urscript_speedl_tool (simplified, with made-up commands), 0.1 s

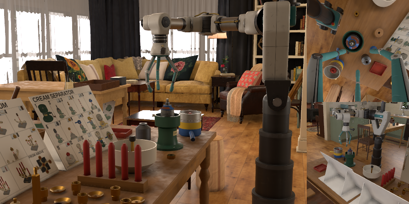R 28 203 1721, -1 100 0, -93 -1 37, 89, tips 0 -51 199, 45 26 200, -44 25 199. Base. Camera 457, 0 15 99, 100 1 0

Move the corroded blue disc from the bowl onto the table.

speedl(in_tool([0.061, -0.103, 0.101, 0.00, 0.00, 0.00]), a=5)
rq_move(124)
set_thumb([0.000, 0.000, 0.000])
set_index([0.000, 0.000, 0.000])
set_middle([0.000, 0.000, 0.000])
set_base([0.000, 0.000, 0.00])
